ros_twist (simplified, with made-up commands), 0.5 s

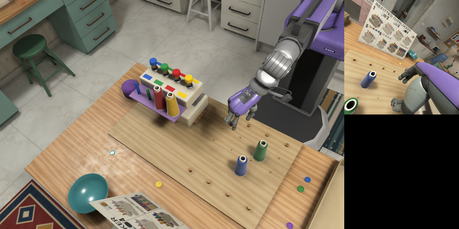R 733 28 218, 1 -2 -100, 92 -40 1, 49, tips 15 16 122, 24 79 123, 7 79 123, -9 31 78, -19 32 70. Base. Camera 1230 266 1037, -37 -45 -81, -65 75 -11

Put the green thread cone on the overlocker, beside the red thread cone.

twist: {linear: {x: -0.045, y: 0.156, z: -0.104}, angular: {x: 0.02, y: 0.01, z: 0.00}}
gripper: {position: 0.049}
thumb: {thumb_x: 0.000, thumb_y: 0.000, thumb_z: 0.000}
index: {index_x: 0.000, index_y: 0.000, index_z: 0.000}
middle: {middle_x: 0.000, middle_y: 0.000, middle_z: 0.000}
ring: {ring_x: 0.000, ring_y: 0.000, ring_z: 0.000}
little: {little_x: 0.000, little_y: 0.000, little_z: 0.000}
cmd_vel: {linear: {x: 0.000, y: 0.000}, angular: {z: 0.000}}
